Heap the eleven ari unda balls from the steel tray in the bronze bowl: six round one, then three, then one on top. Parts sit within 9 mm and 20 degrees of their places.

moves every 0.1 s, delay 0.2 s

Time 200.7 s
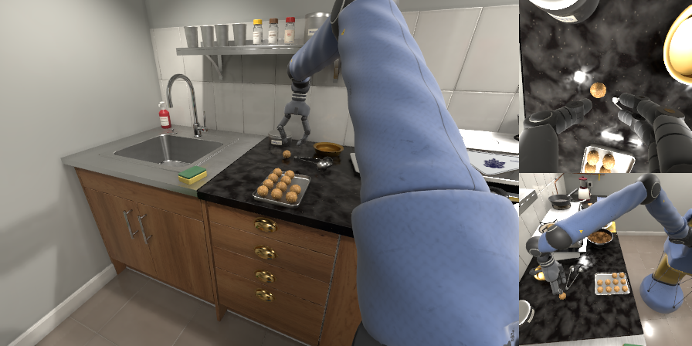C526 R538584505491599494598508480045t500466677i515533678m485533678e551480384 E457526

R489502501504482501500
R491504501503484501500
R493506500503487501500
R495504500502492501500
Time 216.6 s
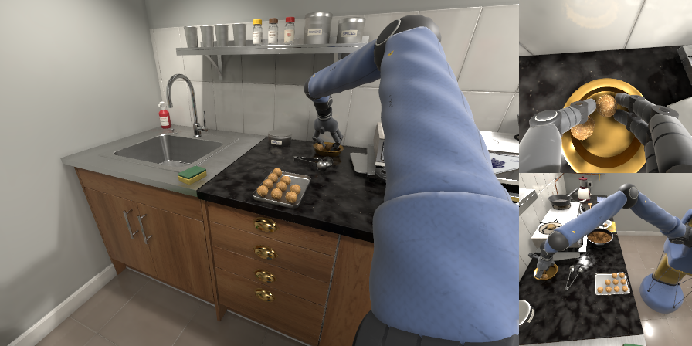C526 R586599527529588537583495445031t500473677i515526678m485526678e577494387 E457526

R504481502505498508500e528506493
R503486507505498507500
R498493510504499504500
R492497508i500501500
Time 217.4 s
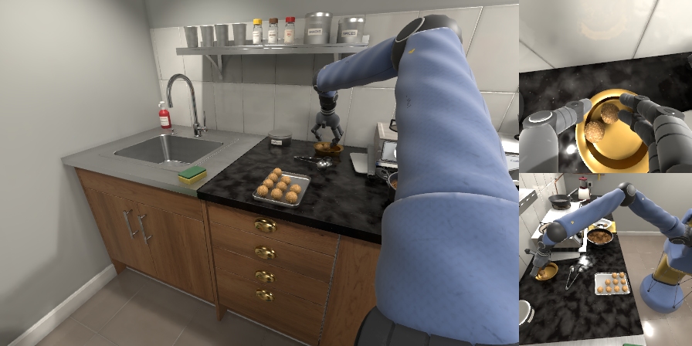C526 R584593531519588544585508447044t500466677i515533678m485533678e585494384 E457526

R494498503
R497496500
R500490497
R498483494500499501500
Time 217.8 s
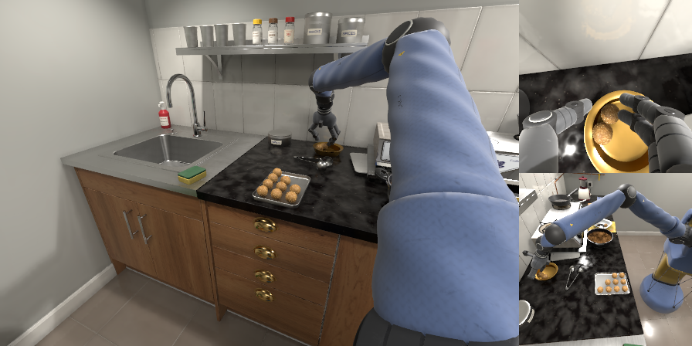C526 R582593534519588544585508447045t500466677i515533678m485533678e581495386 E457526

R491483484498495502500
R484487472496491503500
R479492460494489503500
R475495454494488503500e525490482
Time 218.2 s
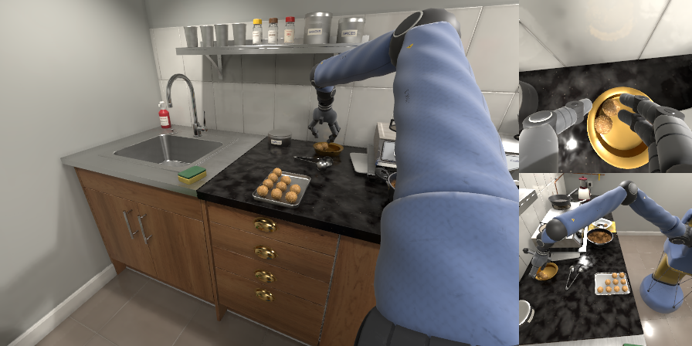C526 R579588530515589543587509451045t500466677i515533678m485533678e583492384 E457526

R472498452493488503500
R472499452493488503500
R472499452493488503500
R472499452493488503500
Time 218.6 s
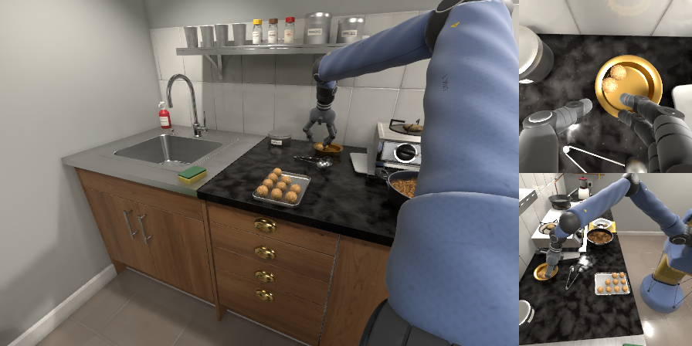C526 R568586511505592538594509466045t500466677i515533678m485533678e594485374 E457526

R472499452492488502500
R472499452492488502500e509495490
R471499452492488502500e509496491
R471499452492488501500e507496492
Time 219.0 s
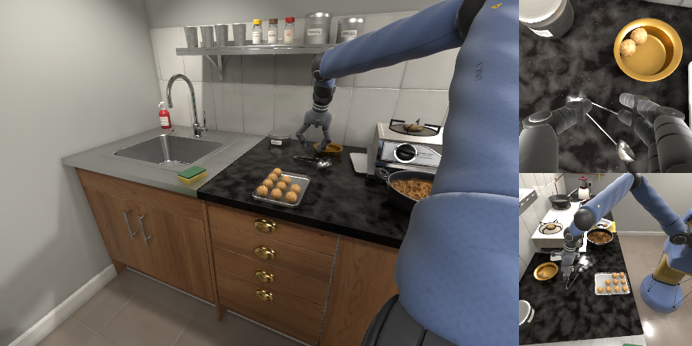C526 R556586492497595530598509482045t500466677i515533678m485533678e602480366 E457526

R471498452492488501500
R471498452492488501500
R471498452492488501500
R470499452492488500500
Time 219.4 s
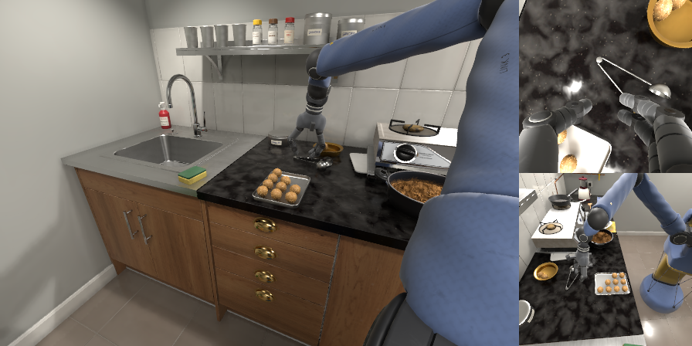C526 R544587472491597520600510498045t500466677i515533678m485533678e606477360 E457526

R470499452492488500500
R471499453492488500500
R474499458492488500500
R477500463493488499500
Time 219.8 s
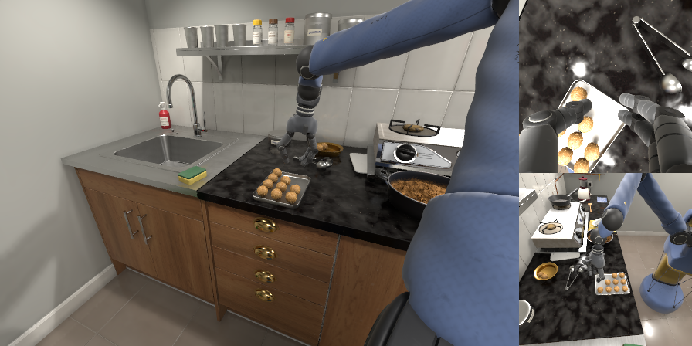C526 R532587452489599509599510514045t500466677i515533678m485533678e606472356 E457526

R482502472493490499500
R488503481495492499500
R494501491497495500500
R498500496
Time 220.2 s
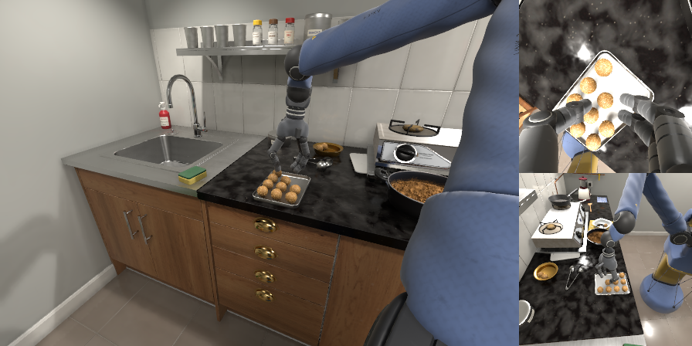C526 R524587439490599499595510528045t500466677i515533678m485533678e602468355 E457526

hold
hold
hold
hold
R501513499t500505500i500495500m500496500
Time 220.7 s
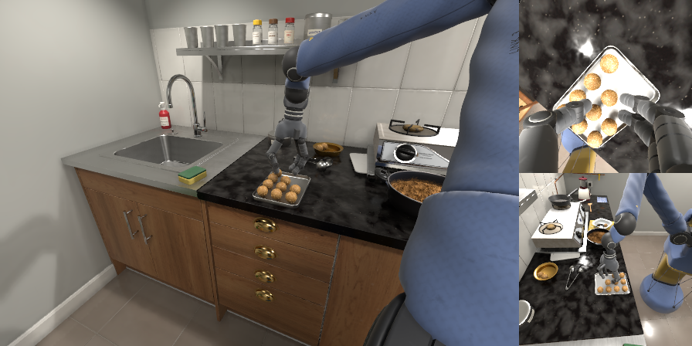C526 R523588437490599497594511531045t500466677i515533678m485533678e600468356 E457526

R502526499
R502527499t500505500i500495500m500496500
R501516499t500505500i500495500m500496500
R500506498t500505500i500495500m500496500
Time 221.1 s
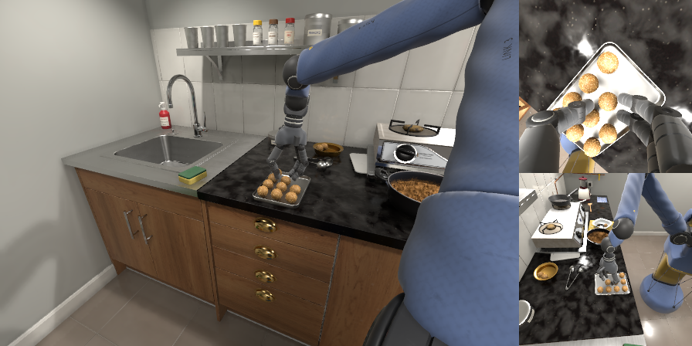C526 R523595438490599497594511531037t500470676i515529678m485529678e601470358 E457526

Rt500505500i500495500m500496500
Rt500499500i500500499m500496500
Rt500502499i500498499m500499500
Rt500505498i500496499m500498499
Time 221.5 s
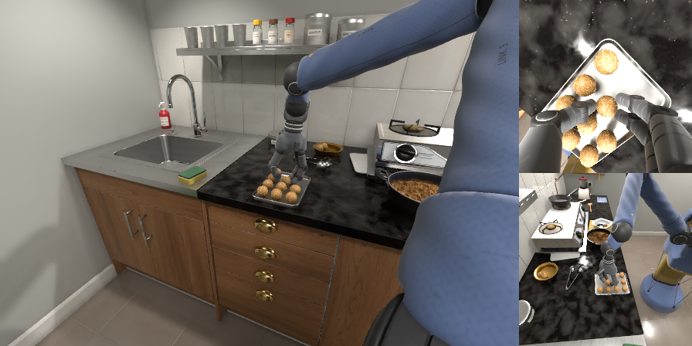C526 R523598437490599497594511531030t500474677i515525678m485526678e602473360 E457526

Rt500509498i500494499m500497499
Rt500506498i500496499m500497499
R500496498i500496499
R500489498
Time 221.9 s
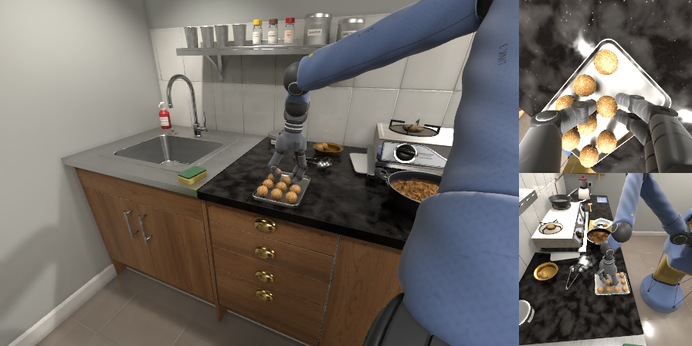C526 R523598438490599497594511531028t500475676i515525678m485525678e602473360 E457526

R500479500t500505499
R505470507500501500500e497493496
R512468515
R522475527500502500500
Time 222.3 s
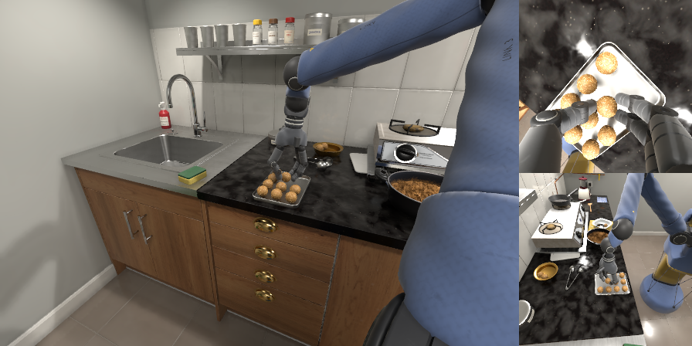C526 R524593438490599497594511531028t500475676i515525678m485525678e601471358 E457526

R529485537
R533494543i500495499m500496499
R534497544500501500500t500506498
R535498543501502499500t500507498i500494499m500495499
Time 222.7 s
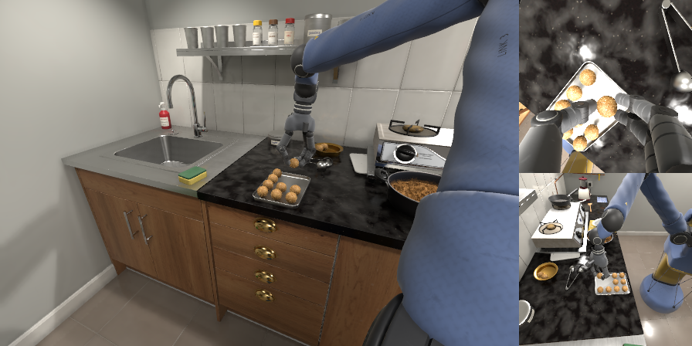C526 R533585451489599497595511529028t500475676i515525678m485525678e599468358 E457526

R534497542501502499500i500494498
R534497542501502499500t500508498i500493498m500494499
R533498543m500494498e480517525
R534498543
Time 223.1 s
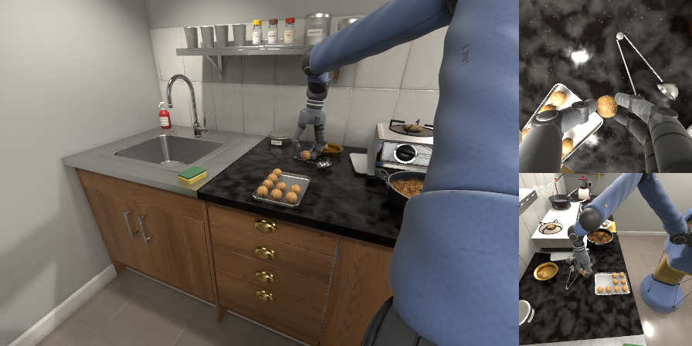C526 R548585470489599496596511526027t500475676i515525678m485525678e591470364 E457526

R534498543501502500500
R533497543
R533498543
R533499543502501499500
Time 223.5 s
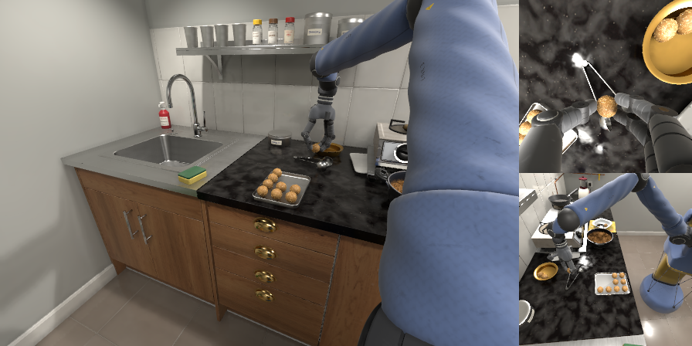C526 R562585488489599496596512524027t500475677i515525678m485525678e582476373 E457526

R533500543502502499500
R530500538
R525501533501502499500
R518502523
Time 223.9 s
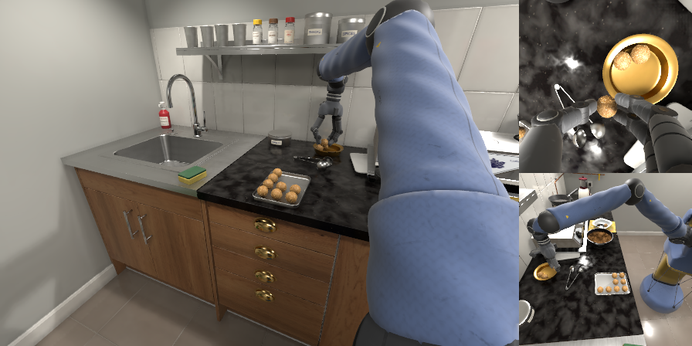C526 R576585507489599497597511522027t500475677i515525678m485525678e570487385 E457526

R512504514501501500500
R506502506
Rt500505498i500495499m500497499
hold
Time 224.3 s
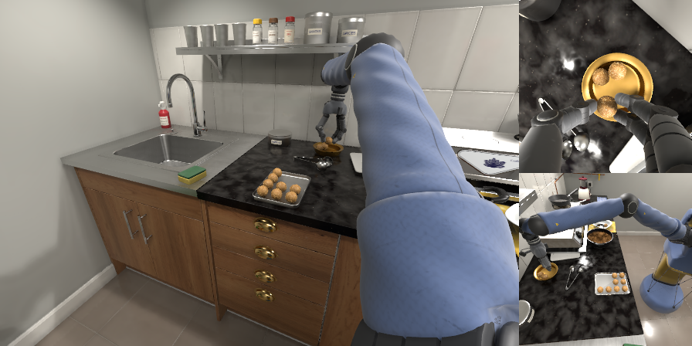C526 R583587516489599497597511521027t500475677i515525678m485525678e565501394 E457526

hold
R501509498
R501520499
R501524499
